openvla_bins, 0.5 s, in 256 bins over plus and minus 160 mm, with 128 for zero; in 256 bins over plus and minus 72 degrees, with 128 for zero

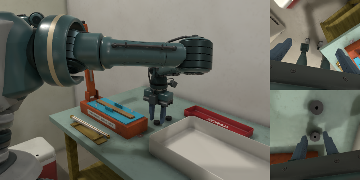R 90 116 943, -1 94 34, 79 22 -57, 38. L -424 -110 1078, -1 94 34, 99 5 -11, 110. Base. Camera 462, 0 -94 -34

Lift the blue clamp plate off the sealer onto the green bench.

121 58 104 128 137 131 158 128 128 128 128 128 128 255 128 128 128
